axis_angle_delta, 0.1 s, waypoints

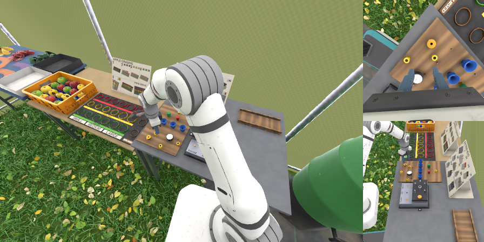R 395 447 120, 0 -1 -100, 76 65 -1, 43. Base. Camera -3 173 737, 62 19 -76, 29 -96 0

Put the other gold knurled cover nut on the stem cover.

position: -1.0 5.7 -3.4; rotation: 0.02 0.01 1.00 6.8
base: -0.1 0.0 0.0
